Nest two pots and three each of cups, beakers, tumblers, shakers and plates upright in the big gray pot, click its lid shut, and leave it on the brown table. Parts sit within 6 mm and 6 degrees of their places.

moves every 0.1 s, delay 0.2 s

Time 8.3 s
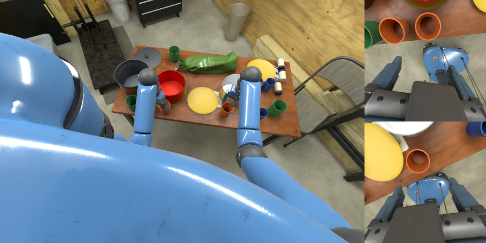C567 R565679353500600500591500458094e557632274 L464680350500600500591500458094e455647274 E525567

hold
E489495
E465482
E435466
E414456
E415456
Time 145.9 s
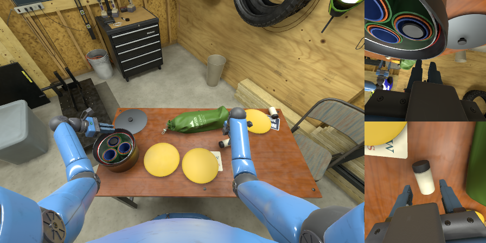C554 R563697365505600502475499597057e555641284 L403675365564568534453501588016e414636282 E500554

R492498497510545493500
R492499497512547493500
R492500497514548493500
R492500497515548494500
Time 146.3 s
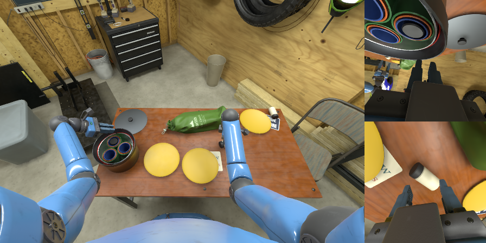C554 R560695363520598508543484589057e551644279 L403675365564568534453501588016e414636282 E500554

R492500497518547495500
R492499497520546496500
R492499497522546496500
R492499497523545497500
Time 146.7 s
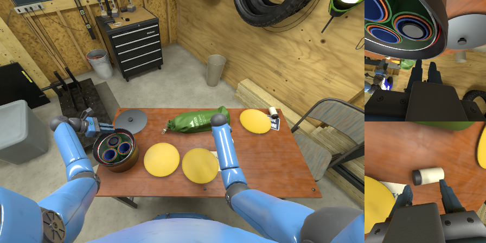C554 R557695362534593513584464541057e548645276 L403675365564568534453501588016e414636282 E500554

R492499497525543498500
R492499497527543498500
R491499497529542499500
R491499497530539499500
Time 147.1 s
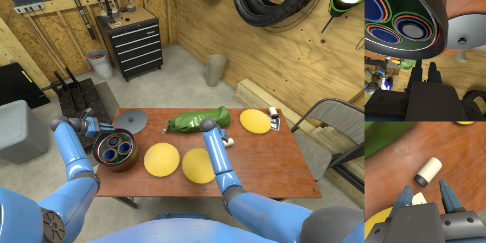C554 R553695361548586518585459466057e545646273 L403675365564568534453501588016e414636282 E500554

R492499496528535500500
R494499497525530501500
R496499498519521500500
R497499499512512500500
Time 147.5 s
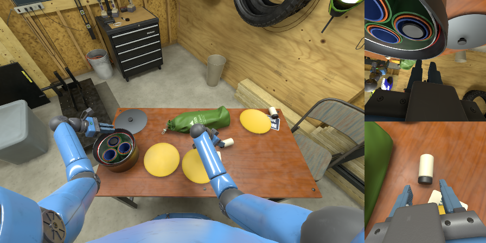C554 R550695359560577522549486414057e542646271 L403675365564568534453501588016e414636282 E500554

R499500499505505500500
hold
hold
hold
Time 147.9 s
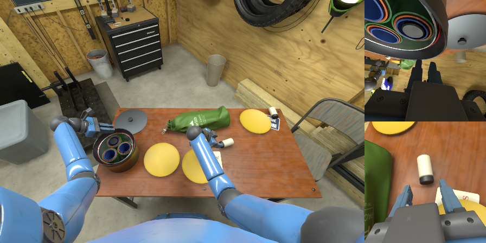C554 R549694359564573523535500406057e541646271 L403675365564568534453501588016e414636282 E500554

R505505501
R510511503501501501500
R513517504
R514522504500500500500
R509524502
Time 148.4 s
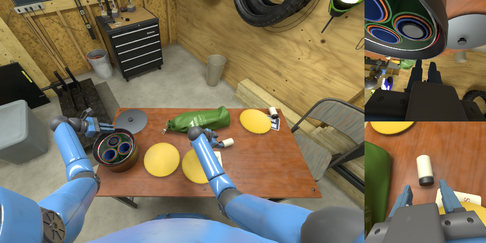C554 R551697360564573523534500406057e541646271 L403675365565568534453501588016e414636282 E500554

R503523501
R499519500
R499515500500500500460
R500510500500500500460
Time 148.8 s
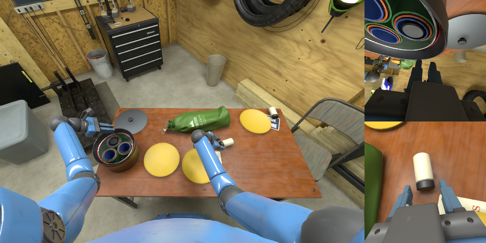C554 R555707361564573523534500406057e542645273 L403674365564568534453501588016e414636282 E500554

R500505500500500500460
R500501500500500501460
R500500500500499501490
R500501499500500500490
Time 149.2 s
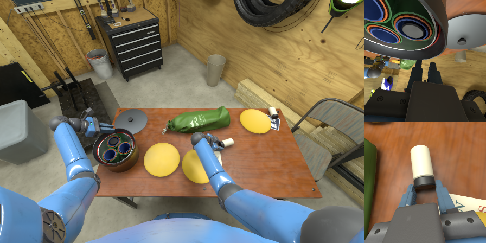C554 R555712361564573523534500406041e541644275 L403675365564568534453501588016e414636282 E500554

R500501499500500500490
R500500500
hold
hold
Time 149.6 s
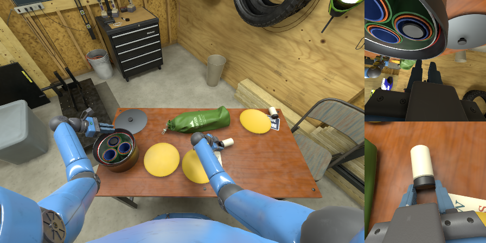C554 R555712361564573523534500406041e541644275 L403675365564568534453501588016e414636282 E500554

hold
R500494500
R500486500
R499476500500500501500
R494470498500501502500
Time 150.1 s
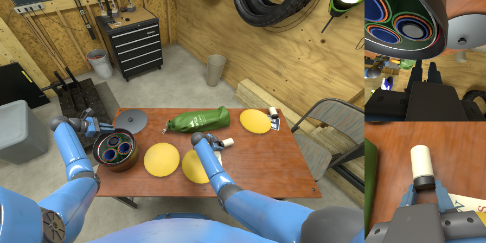C554 R554711361564573523534500406041e541645274 L403675365564568534453501588016e414636282 E500554

R478470497500501507500
R461474496499501512500
R447476495499502517500
R439477494499503520500
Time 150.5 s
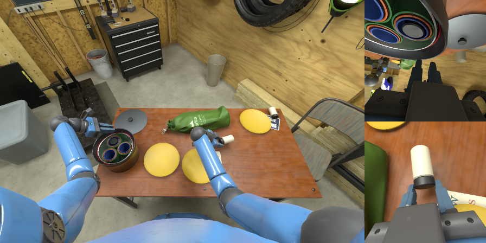C554 R550699360559577523534502406041e542646272 L403674365564568534453501588016e414636282 E500554

R435478493498503521500
R435479493498503522500
R434478494498503522500
R434478493497503522500
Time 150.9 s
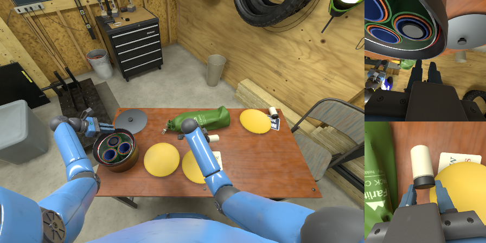C554 R525689357537591520529509405041e538644274 L403675365564568534453501588016e414636282 E500554

R434478493496503522500
R434477493496503522500
R434477493497504522500
R433476493496504522500
